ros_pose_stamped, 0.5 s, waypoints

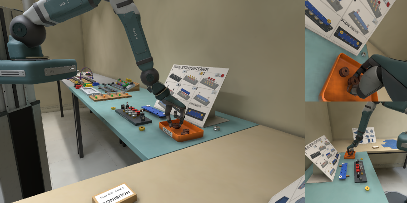R 612 113 34, 1 -5 -100, 97 25 -1, 12, tips 15 28 124, 15 64 125, 7 45 63. Base. Camera 631 -688 331, -14 96 -24, 99 15 0
pose: {position: {x: 0.6115, y: 0.1134, z: 0.0337}, orientation: {x: 0.612, y: 0.790, z: -0.019, w: 0.019}}
gripper: {position: 0.0118}
thumb: {thumb_x: 0.0151, thumb_y: 0.0277, thumb_z: 0.1244}
index: {index_x: 0.0153, index_y: 0.0644, index_z: 0.1254}
middle: {middle_x: 0.0068, middle_y: 0.0445, middle_z: 0.0631}
base: {forward: 0.0000, left: 0.0000, turn_left: 0.000}

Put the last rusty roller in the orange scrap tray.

pose: {position: {x: 0.6115, y: 0.1135, z: 0.0200}, orientation: {x: 0.612, y: 0.790, z: -0.016, w: 0.020}}
gripper: {position: 0.0173}
thumb: {thumb_x: 0.0151, thumb_y: 0.0230, thumb_z: 0.1243}
index: {index_x: 0.0149, index_y: 0.0689, index_z: 0.1253}
middle: {middle_x: 0.0067, middle_y: 0.0446, middle_z: 0.0631}
base: {forward: -0.0001, left: 0.0000, turn_left: 0.000}
